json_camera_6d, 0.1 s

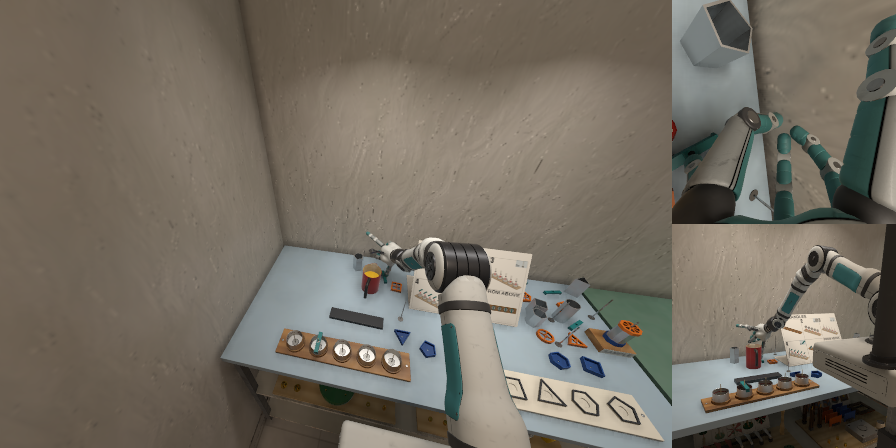R 229 131 1097, -17 -3 99, 90 -42 14, 15, tips 0 -16 147, 113 -37 129, 9 13 146, -9 13 147, -112 -37 129. Base. Camera 1709, 0 -81 -59
{"arm": {"position": [0.229, 0.131, 1.097], "rotation": [-0.411, -0.906, -0.098, 0.896, -0.421, 0.140], "gripper": 0.015, "thumb": [0.000, -0.016, 0.147], "index": [0.113, -0.037, 0.129], "middle": [0.009, 0.013, 0.146], "ring": [-0.009, 0.013, 0.147], "little": [-0.112, -0.037, 0.129]}, "base": [0.000, 0.000, 0.000]}

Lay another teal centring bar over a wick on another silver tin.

{"arm": {"position": [0.232, 0.133, 1.094], "rotation": [-0.413, -0.905, -0.101, 0.895, -0.424, 0.139], "gripper": 0.016, "thumb": [0.000, -0.016, 0.147], "index": [0.113, -0.037, 0.129], "middle": [0.010, 0.013, 0.147], "ring": [-0.009, 0.013, 0.147], "little": [-0.117, -0.038, 0.125]}, "base": [0.000, 0.000, 0.000]}
